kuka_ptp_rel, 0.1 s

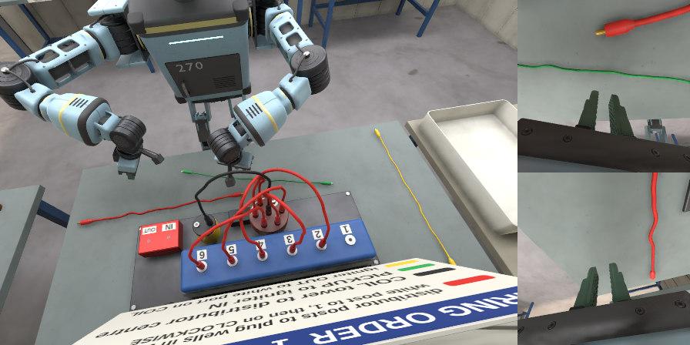R joints 119 46 -112 115 -99 96 -16, 430 -291 93, -3 -40 -92, 100 -9 1, 19. L joints 114 14 -110 84 -73 85 42, 452 75 62, -28 15 -95, -42 -91 -2, 18. Torso joints 454. Base. Camera 934 92 765, -54 5 -84, 16 99 -4

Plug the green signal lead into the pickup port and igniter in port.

R: PTP_REL {A1 -0.31, A2 -0.97, A3 0.30, A4 -0.03, A5 0.39, A6 0.20, A7 1.37}
L: PTP_REL {A1 0.26, A2 0.99, A3 -0.42, A4 0.35, A5 -1.13, A6 0.90, A7 -4.39}
